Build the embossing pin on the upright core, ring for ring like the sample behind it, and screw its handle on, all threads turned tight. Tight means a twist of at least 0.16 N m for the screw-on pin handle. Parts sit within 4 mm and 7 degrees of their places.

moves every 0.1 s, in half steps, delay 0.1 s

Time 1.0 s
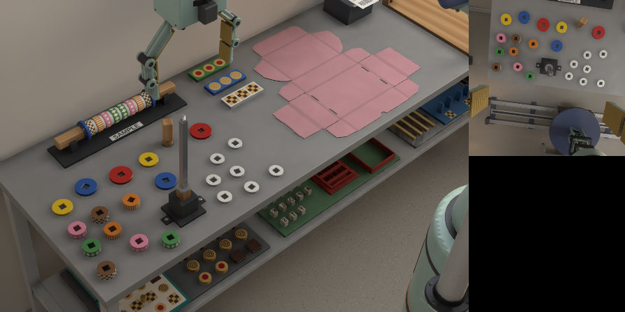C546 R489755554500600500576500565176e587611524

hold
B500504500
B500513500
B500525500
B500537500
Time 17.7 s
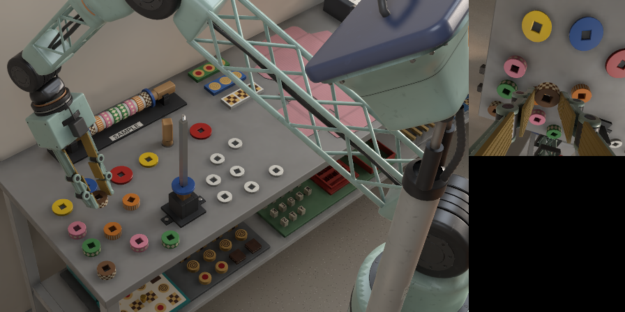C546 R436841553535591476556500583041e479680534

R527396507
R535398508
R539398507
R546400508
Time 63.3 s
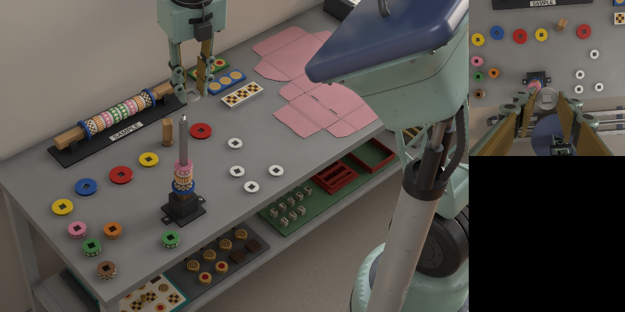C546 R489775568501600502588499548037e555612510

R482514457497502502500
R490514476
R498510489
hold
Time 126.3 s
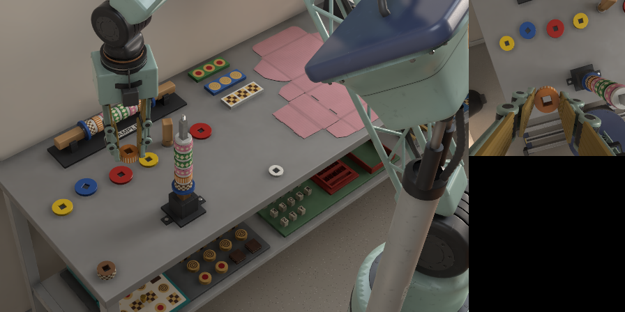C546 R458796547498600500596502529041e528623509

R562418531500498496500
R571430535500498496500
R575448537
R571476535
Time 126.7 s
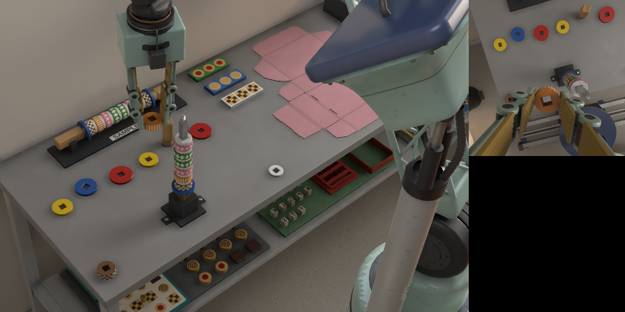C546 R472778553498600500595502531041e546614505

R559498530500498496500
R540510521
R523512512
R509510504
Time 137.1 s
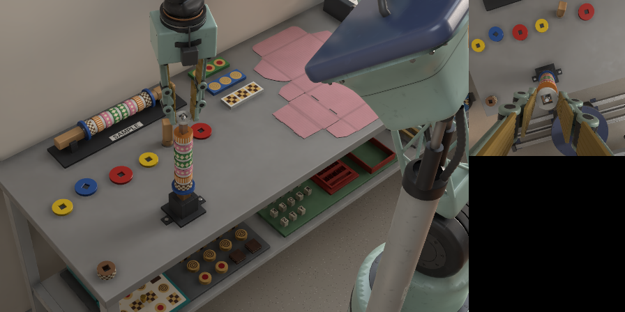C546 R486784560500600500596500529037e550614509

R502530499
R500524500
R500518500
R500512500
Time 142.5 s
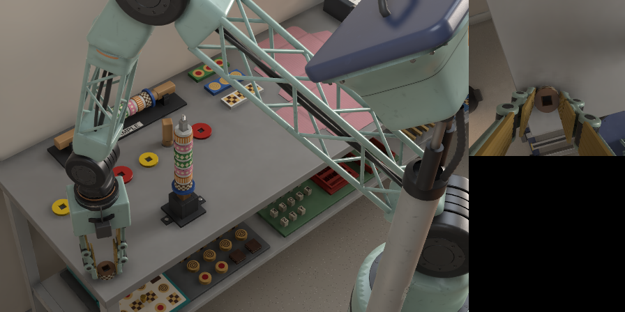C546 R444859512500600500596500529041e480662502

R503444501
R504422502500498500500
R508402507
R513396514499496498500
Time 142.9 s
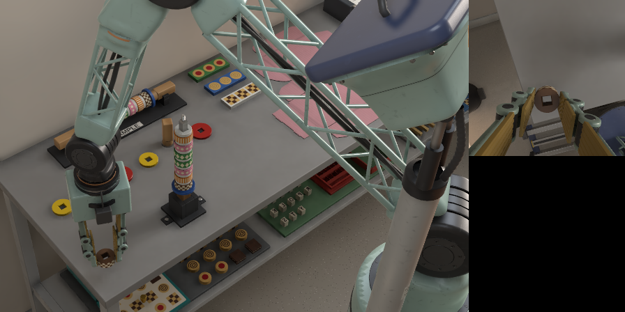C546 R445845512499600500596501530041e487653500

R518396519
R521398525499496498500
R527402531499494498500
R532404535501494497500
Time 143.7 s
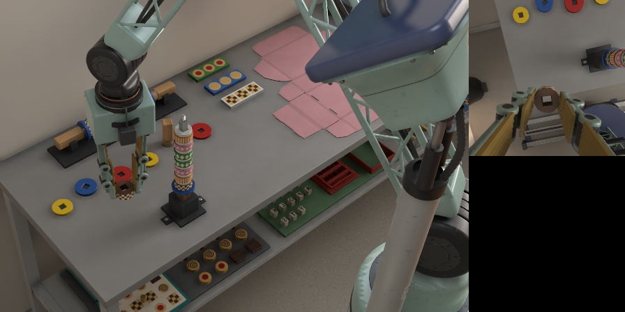C546 R457801525498600500593502536041e523624499

R547420553501494497500
R552424558
R555430563502496496500
R556440569502494496500
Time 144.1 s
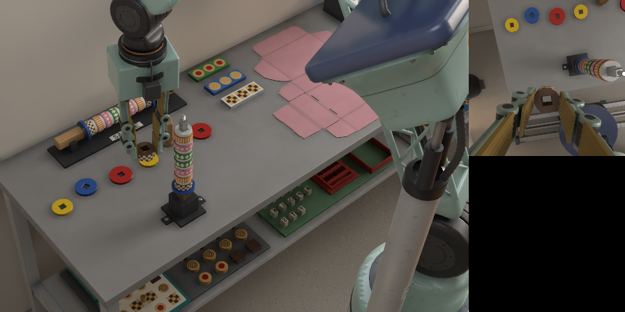C546 R468784537498600499592502540041e541615499

R557454573
R558468575502498496500
R551488568502498496500
R539506556502498496500
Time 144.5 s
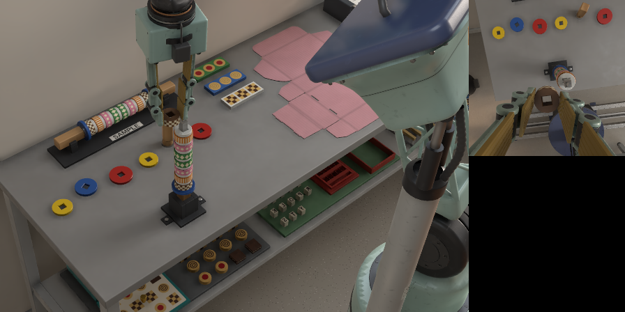C546 R481774553498600499590502543041e553611502

R525512539502498496500
R514512524
hold
hold
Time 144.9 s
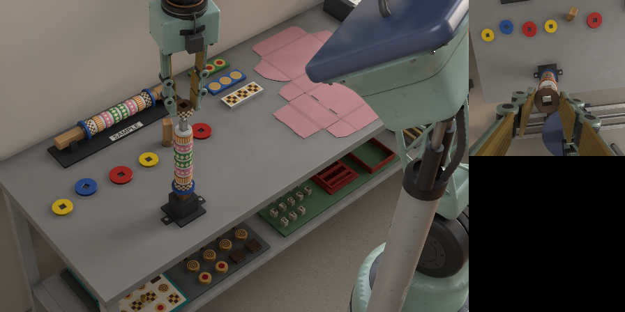C546 R486776560499600499590501543041e554612506

R500500500
hold
R500502500
R500510500
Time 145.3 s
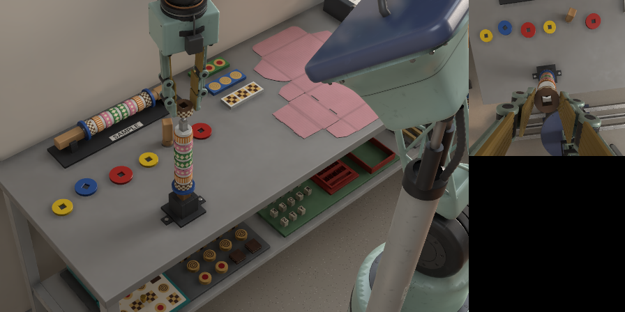C546 R486776560500600500590500544041e554612506

R500520500500498500500
R500528500
R500530500
R498530501
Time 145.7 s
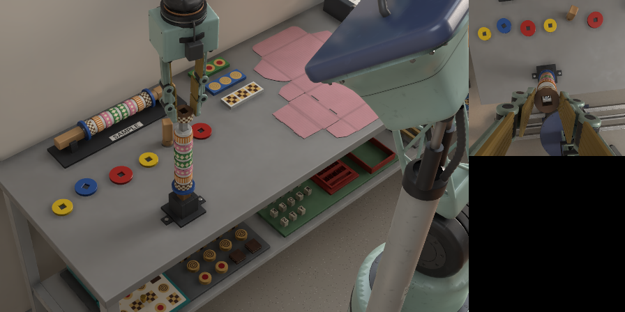C546 R486781560500600500590500544041e552613508

R500530500
R500528500
R500522500
R500514500
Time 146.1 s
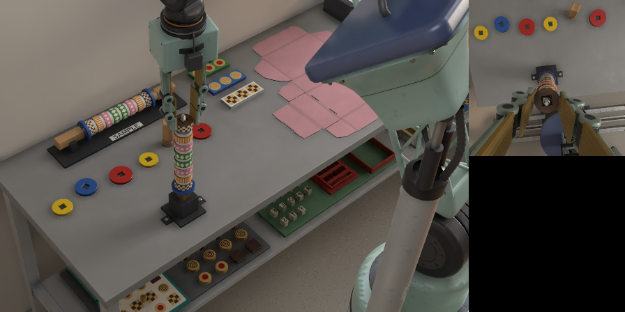C546 R486788560500600500590500544041e548615511

R500508500500500500513
R500504500
R500502500
hold
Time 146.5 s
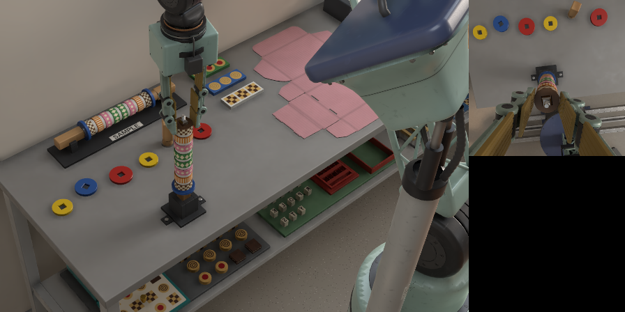C546 R486789560500600500590500544047e547616512

hold
hold
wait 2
R496508509500498500514
R489518520500496500500
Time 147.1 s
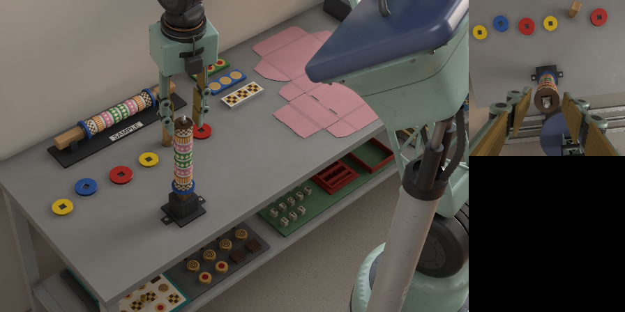C546 R486790560500600500590500544054e547616512

R477536536500492500500
R464552546500488500500
R449566548501484502500
R441574541503480501500
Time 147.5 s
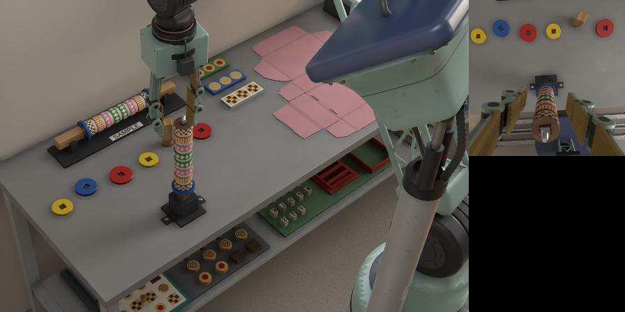C546 R479799569500600499586500551068e539622520

R434574534503478501500
R427576526504476502500
R427574517502476503500
R423574510502478503500
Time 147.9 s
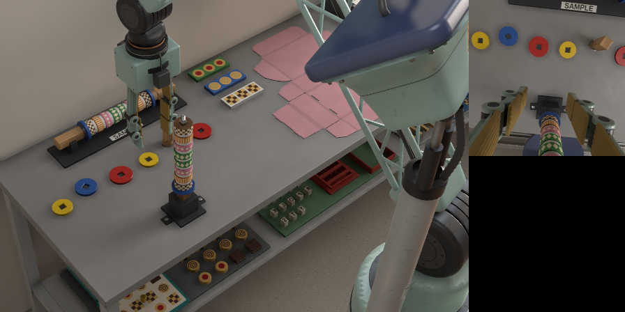C546 R465815575502600499576500565068e523636531

R420574510503482505500
R420572505503484505500
R419570501
R418572499
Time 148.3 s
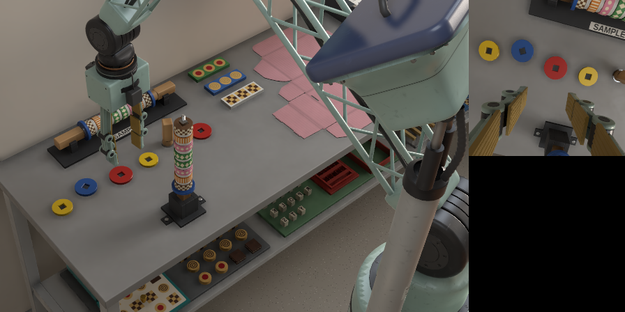C546 R448831577502600499567500574068e507651536

R419568496
R424562496
R435554496
R447544496
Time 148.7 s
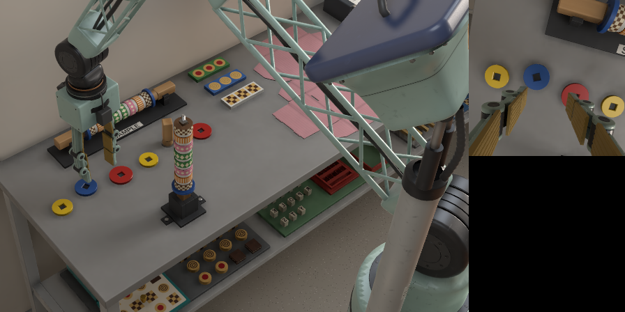C546 R431846577502600499567500574068e492667538

R463528496
R477516497
R492506498
hold
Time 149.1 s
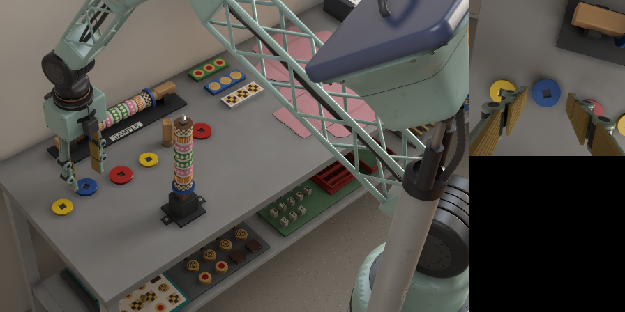C546 R424852576501600499567500574068e486675538

hold
hold
hold
R499508498
R499518498
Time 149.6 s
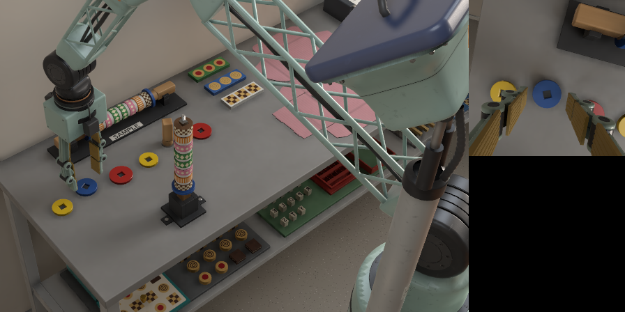C546 R424852576500600500567500574068e486674538

R500526500
R500526500
R500522500
R500518500
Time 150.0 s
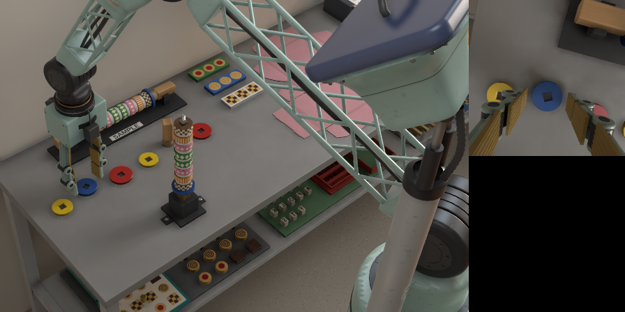C546 R424856576500600500567500574068e485677539

R500510500
R500506500500500500481
R500504500
hold
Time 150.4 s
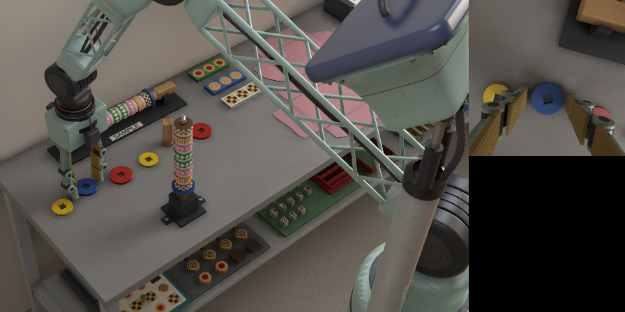C546 R424859576500600500567500574068e484679540

hold
R500500500
hold
hold
R500500500500500500493
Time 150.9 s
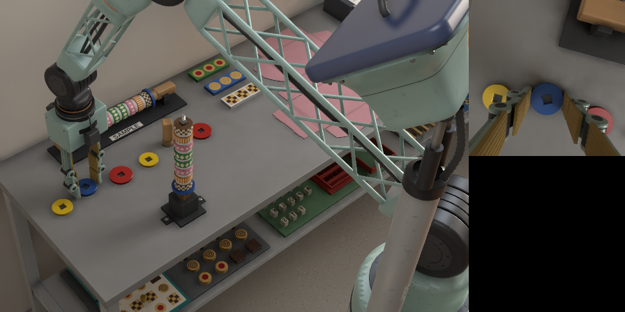C546 R424859576500600500567500574054e483680540

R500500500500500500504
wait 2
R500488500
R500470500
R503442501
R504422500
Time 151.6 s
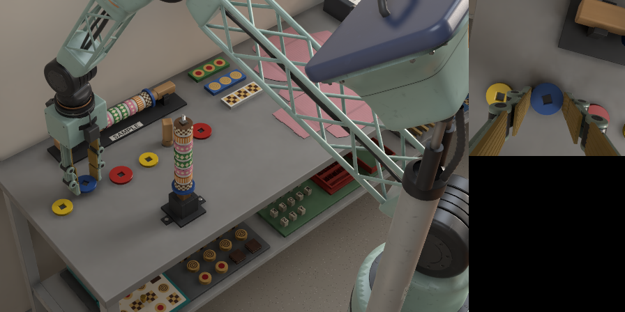C546 R424855576499600500567500574055e485677539

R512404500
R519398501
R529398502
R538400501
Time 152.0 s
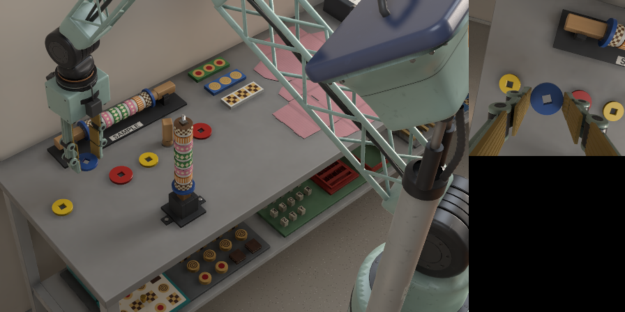C546 R427834576499600500567501574056e493663535

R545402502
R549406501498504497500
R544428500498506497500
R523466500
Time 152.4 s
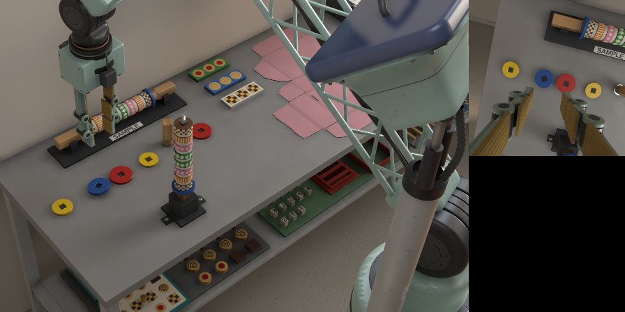C546 R437813576498600500568501573049e507647530

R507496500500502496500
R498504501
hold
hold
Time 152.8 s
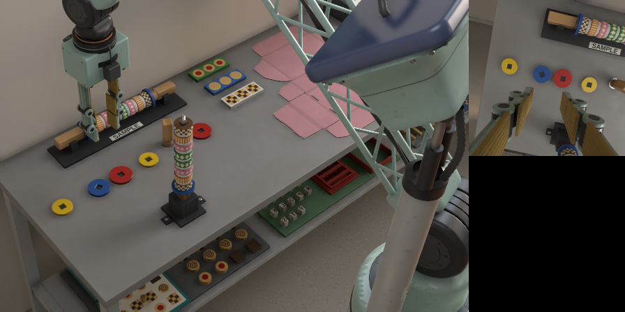C546 R438810576499600500569500572049e510644529

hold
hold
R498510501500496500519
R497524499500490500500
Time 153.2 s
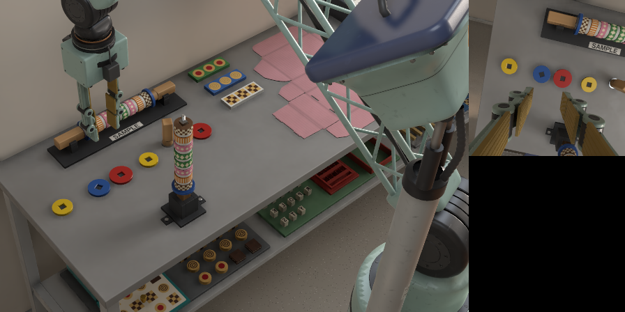C546 R438811576500600500569500572049e509644529

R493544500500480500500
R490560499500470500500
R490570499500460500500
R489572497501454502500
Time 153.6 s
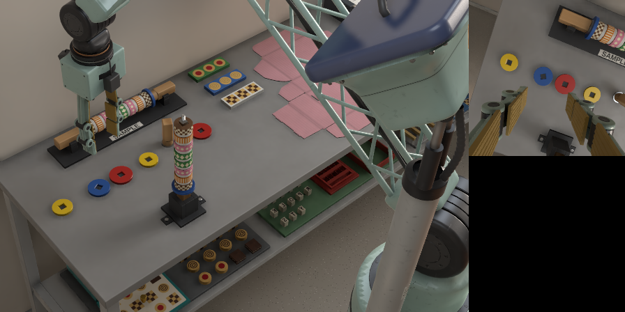C546 R437821576500600500554500584068e505649531

R487572498501452502500
R488572500501452502500
R490570499501454502500
R490566499501458502500
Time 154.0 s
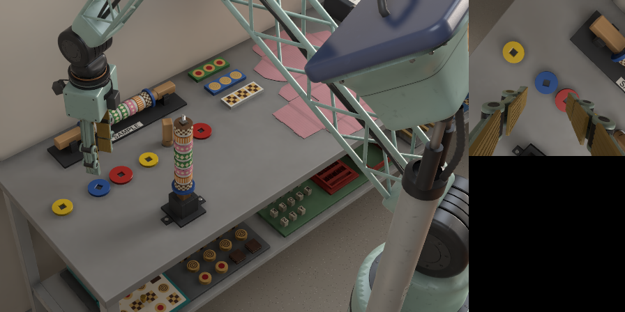C546 R434837576501600500520500598068e497660536

R490560499501468502500
R493550500501476502500
R496532500501484502500
R497520499501492502500
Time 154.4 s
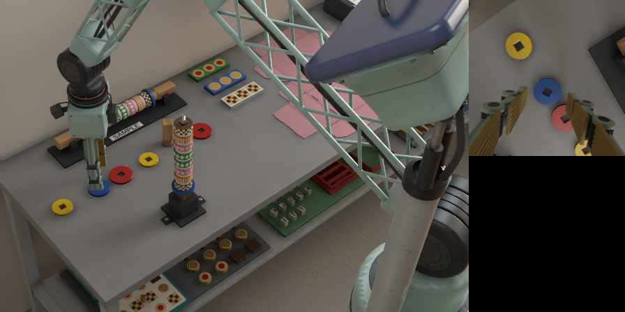C546 R432850576501600500497500600068e491669538

R500510500
R500502500
R500498500500500500500
hold
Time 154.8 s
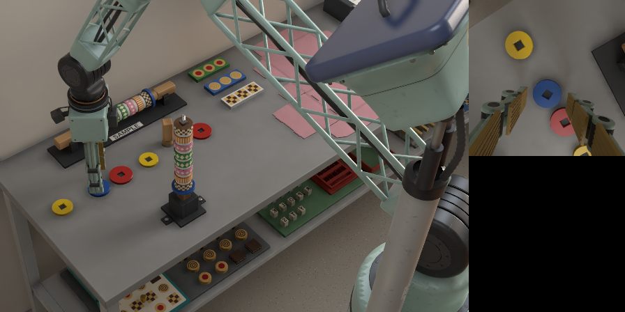C546 R432852576500600500495500600068e490671539

hold
R499510503
R499518503
R500526500
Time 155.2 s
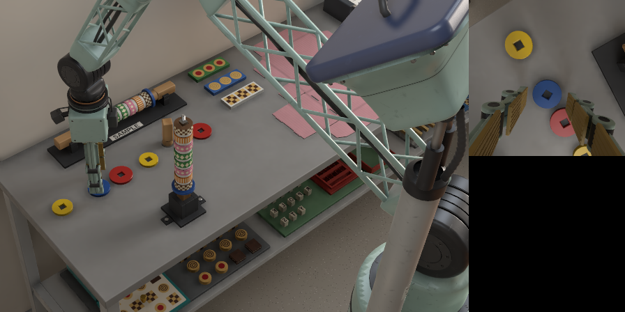C546 R432853576500600500495500600068e489671539

R502526499
R500524500
R500518500
R500510500
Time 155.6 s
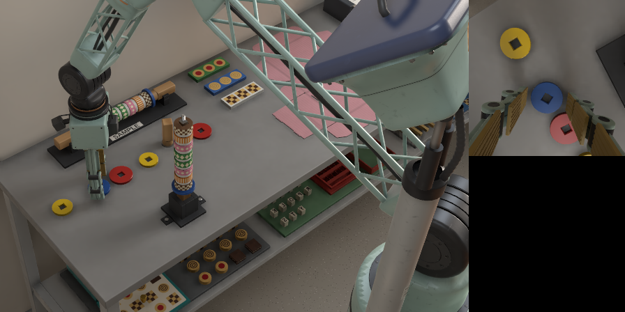C546 R432858576500600500495500600068e487675541

R500506500500500500481
R500504500
hold
R500502500
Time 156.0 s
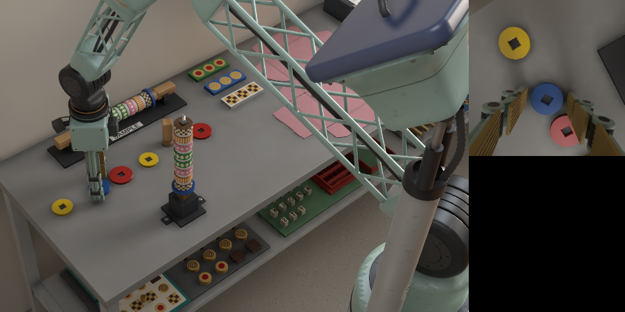C546 R432859576500600500495500600064e487676541

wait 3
R500502500500500500493
R500502500500500500504
hold
hold
R500490500
R502474499
R502446499
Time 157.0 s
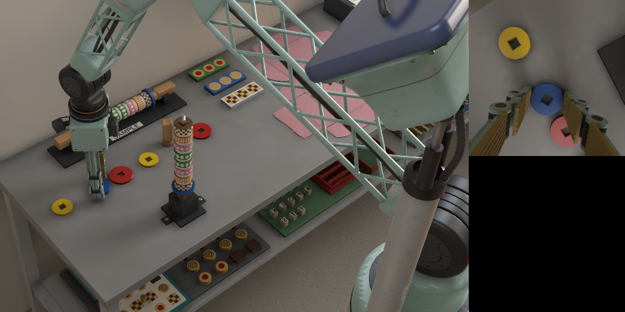C546 R432859576500600500495500600055e487676541

R503424501500502500500
R506408499497508499500
R512402497497512499500
R519400496499512498500
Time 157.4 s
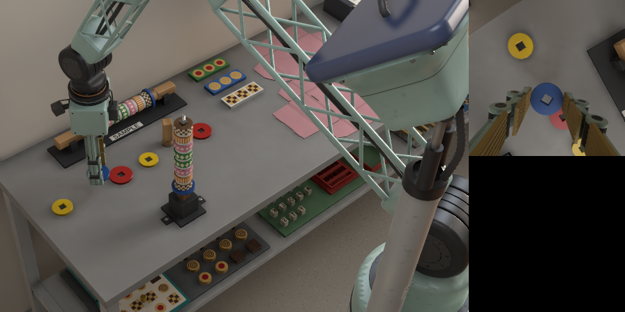C546 R433844576499600500497500600055e493665537

R525400495499512498500
R530402492499514498500
R534404492498516497500
R540406488498518497500
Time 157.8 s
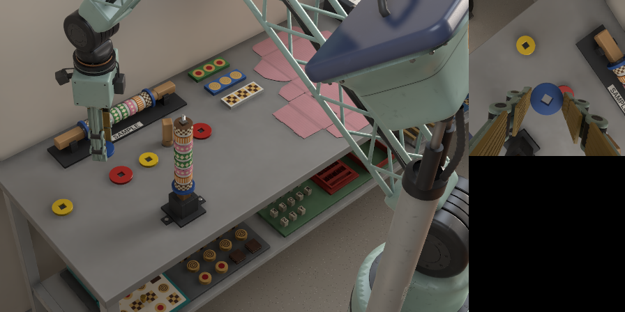C546 R438822575498600500507500600055e505649531

R544408488498518497500
R552410486498516497500
R555414487498516497500
R563420484498518497500
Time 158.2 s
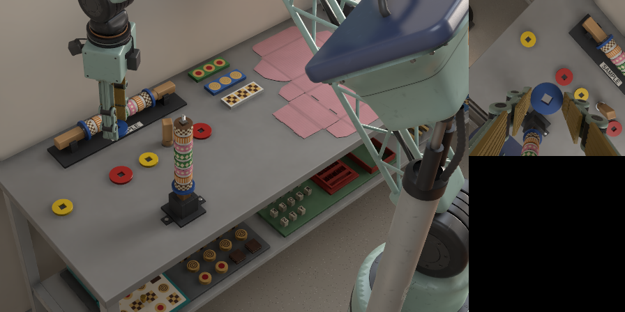C546 R448801572498600501520500598055e519634524

R566424482498518497500
R573432478498516497500
R578440475498514497500
R583454475498514497500
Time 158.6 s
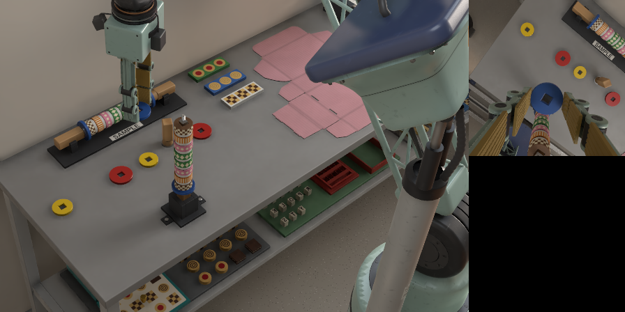C546 R462784568498600501533500594055e536622515

R584466474497512495500
R572484477497510495500
R558496480
R540504488500504496500
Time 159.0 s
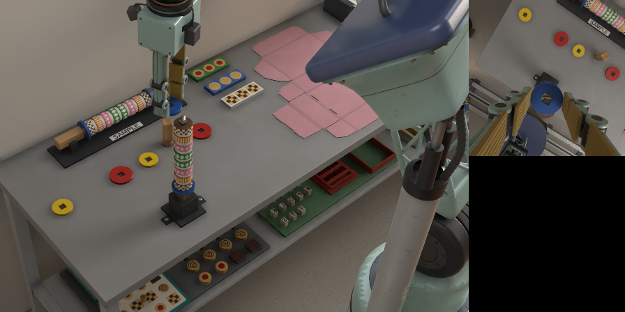C546 R480777562498600500541501591055e551613508

R525506492
R511504496
hold
hold
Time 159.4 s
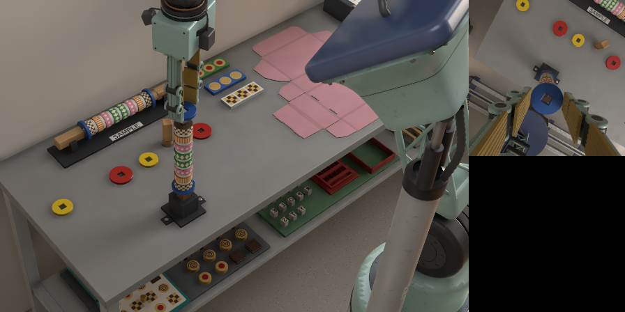C546 R486777560499600500543500590055e554612506

hold
hold
hold
R499500498
hold
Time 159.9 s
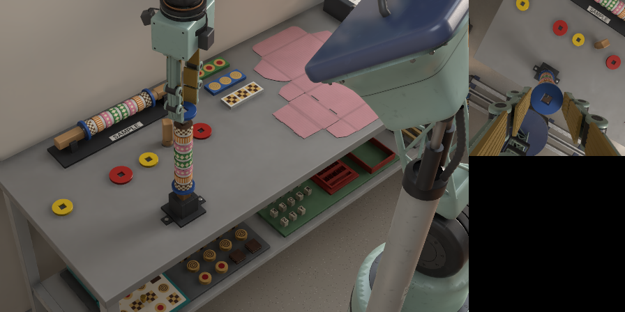C546 R486777560500600500543500590055e553612507

hold
hold
R500508500
R500518500498502501500
R498524501
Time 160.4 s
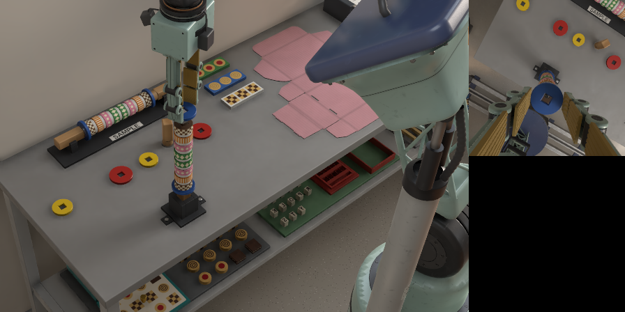C546 R486778560500600500543500590055e553612507

R498524501
R500522500
R500518500
R500512500
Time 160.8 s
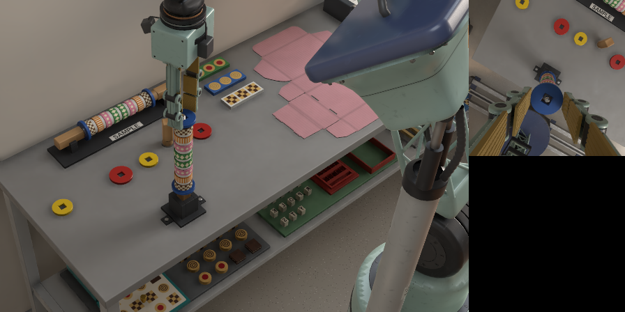C546 R485783560500600499544501590055e550614510

R500508500502500499513
R500504500
R500502500500500500500
hold
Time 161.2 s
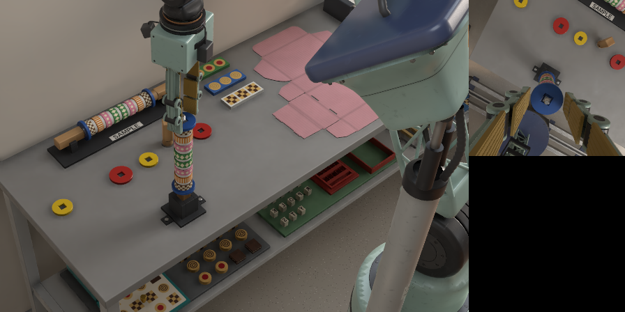C546 R485785560500600500544500590065e549615510

hold
hold
hold
hold
R489506504
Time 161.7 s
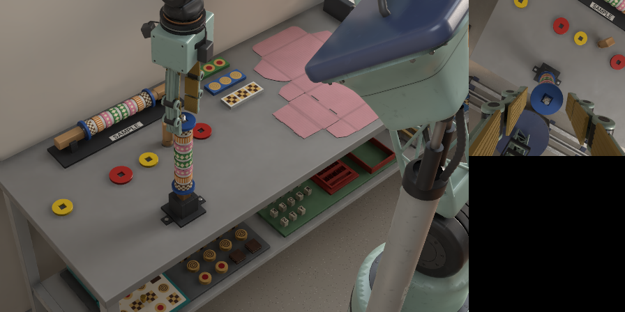C546 R485785560500600500544500590068e549615510

R477514511
R459530524500496500500
R447544540500492500500
R445560557500486500500
